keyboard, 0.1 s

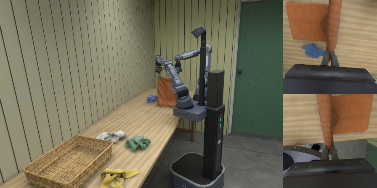R 383 482 2224, 1 100 1, 42 -1 91, 8. L 183 480 2316, 0 100 -1, -42 -1 -91, 7. Base. Camera 1612, -1 28 96, 100 5 0

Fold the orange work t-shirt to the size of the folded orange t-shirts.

R> a3 s1 x2 L> a3 s1 x3
